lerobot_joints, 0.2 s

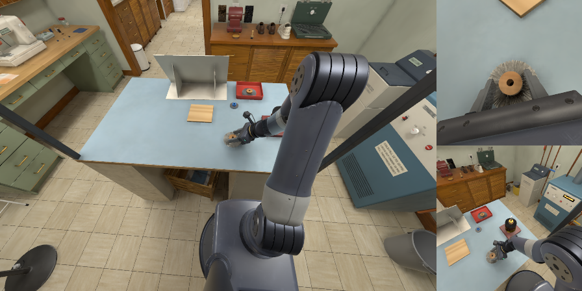R joints 5 40 107 72 45 49, 489 110 876, 27 65 -71, 92 -39 -1, 53. Torso joints 478. Base. Head 4 56. Camera 12 158 1492, 56 4 -83, 7 -100 0
{"j1.pos": 5.5, "j2.pos": 39.8, "j3.pos": 106.7, "j4.pos": 71.8, "j5.pos": 45.1, "j6.pos": 49.1, "grip.pos": 48, "t1.pos": 478.2, "forward.pos": 0.0, "left.pos": 0.0, "turn_left.pos": 0.0, "pan.pos": 3.9, "tilt.pos": 56.0}

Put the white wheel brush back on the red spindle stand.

{"j1.pos": 5.6, "j2.pos": 40.4, "j3.pos": 106.5, "j4.pos": 72.1, "j5.pos": 45.3, "j6.pos": 48.5, "grip.pos": 48, "t1.pos": 478.2, "forward.pos": 0.1, "left.pos": 0.0, "turn_left.pos": 0.0, "pan.pos": 3.8, "tilt.pos": 55.9}
